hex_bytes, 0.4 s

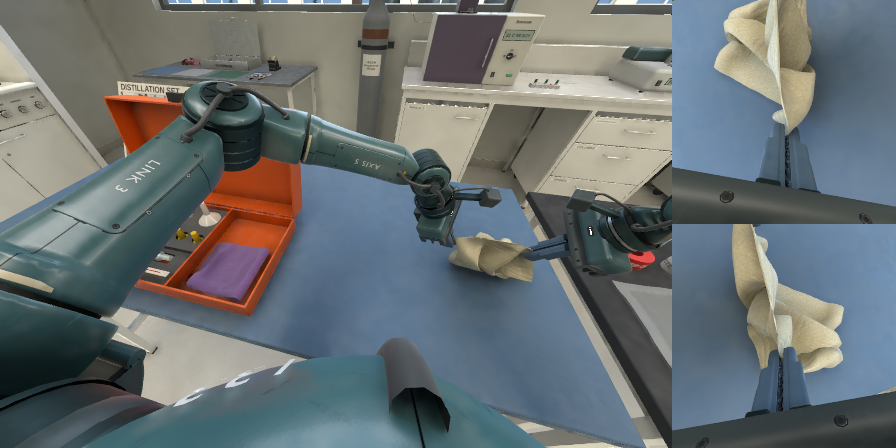R 402 367 294, -29 88 38, 29 -30 91, 2. L 251 382 343, 50 87 6, -49 34 -80, 2. Base. Head 14 44. Camera 461, 0 69 72, 100 0 0

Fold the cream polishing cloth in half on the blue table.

8857FA73B8F06F3783F7F7E482A6827056DC7F4FFF800800800800800
